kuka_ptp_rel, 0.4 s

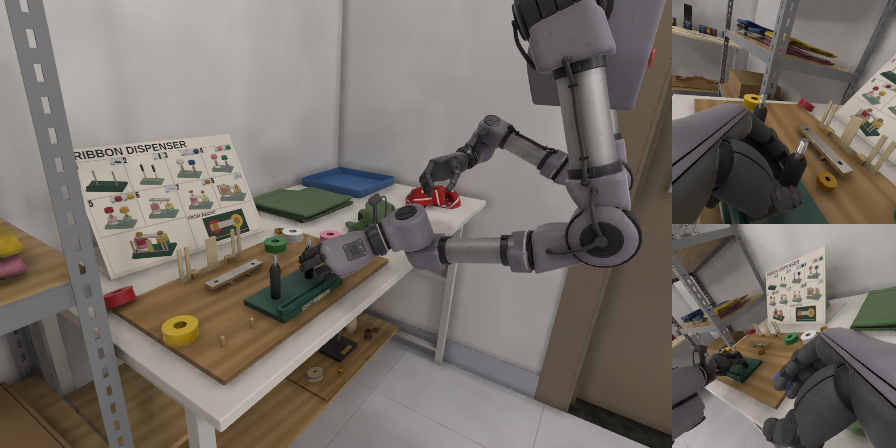R joints -26 -4 138 57 -84 8, 271 -42 175, -30 82 -50, 94 34 0, 29, tips 15 25 125, 22 69 126, 5 69 125, -13 70 122, -33 70 109. L joints -27 1 101 -67 -35 143, 396 338 67, 79 -8 -60, -16 -98 -8, 16, tips 15 -32 125, 22 -64 126, 5 -62 126, -12 -42 58, -28 -39 52. Torso joints 522. Base. Camera -67 932 437, 52 -77 -35, -82 -57 3

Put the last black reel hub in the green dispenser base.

R: PTP_REL {A1 0.03, A2 -0.16, A3 -0.03, A4 -0.08, A5 -0.09, A6 -0.07}
L: PTP_REL {A1 0.03, A2 0.13, A3 0.01, A4 0.14, A5 -0.04, A6 -0.04}
L: GRIP(28.6)
L: SET_thumb({thumb_x 0.1, thumb_y 7.7, thumb_z 0.2})
L: SET_index({index_x 1.2, index_y -6.9, index_z 0.2})
L: SET_middle({middle_x 0.0, middle_y -7.9, middle_z 0.2})
L: SET_ring({ring_x -0.1, ring_y 1.0, ring_z 2.1})
L: SET_little({little_x -0.3, little_y 0.7, little_z 1.7})
